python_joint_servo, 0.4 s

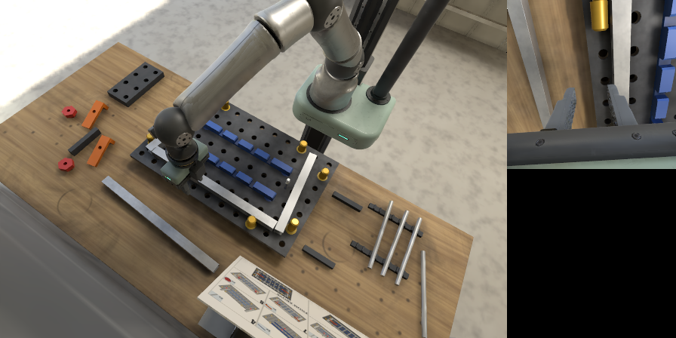R joints 11 38 -8 81 10 62 70, 615 -160 129, 2 5 -100, -100 4 -2, 39. Torso joints 521. Base. Camera 838 110 807, -45 -21 -87, -52 85 7
arm.servo_j([0.199, 0.658, -0.145, 1.412, 0.166, 1.082, 1.216])
arm.gripper.move(0.039)
torso.move(0.521)
base.move(0.000, 0.000, 0.000)

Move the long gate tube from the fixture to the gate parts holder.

arm.servo_j([0.126, 0.550, -0.171, 1.637, 0.112, 0.957, 1.259])
